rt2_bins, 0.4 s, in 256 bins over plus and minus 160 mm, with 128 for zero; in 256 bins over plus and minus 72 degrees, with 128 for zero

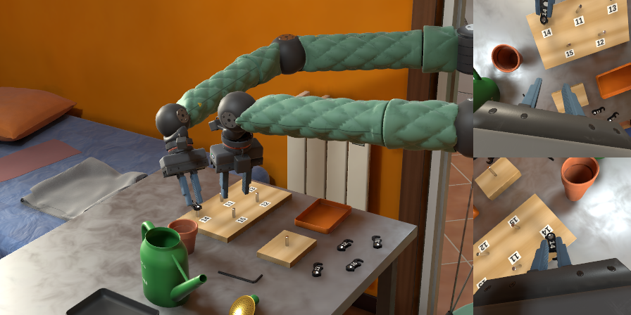R 983 -139 55, -3 57 -82, 100 5 0, 16. L 932 18 144, 0 -17 -99, -100 0 0, 41. Camera 1500 1529 961, -32 -85 -41, -93 37 -3

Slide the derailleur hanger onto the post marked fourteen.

0 128 128 125 128 128 128 255 128 128 128 128 128 128 161
